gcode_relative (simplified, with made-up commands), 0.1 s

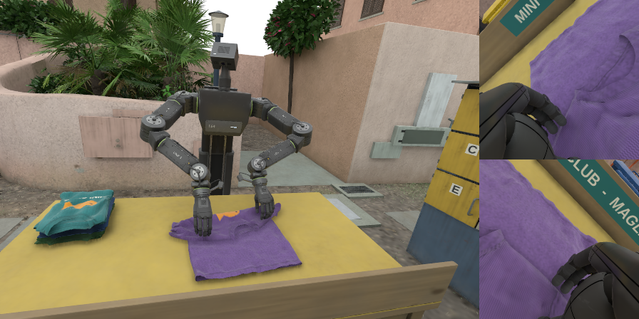R 630 -99 813, 2 1 -100, 100 6 2, 36, tips 13 15 105, 18 63 105, 3 63 105, -11 64 102, -23 65 92. L 551 126 814, 1 0 -100, -98 -17 -1, 36, tips 13 -15 104, 18 -64 105, 4 -63 105, -10 -64 102, -23 -65 92. Base. Camera 1341 -164 1329, -92 22 -32, 20 98 7

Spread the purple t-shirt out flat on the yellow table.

T1 G91 G1 X0.1 Y0.0 Z-0.9 A0.0 B0.0 C0.0 S35.4
T2 G91 G1 X0.4 Y0.2 Z-1.2 A0.0 B0.0 C0.0 S35.5
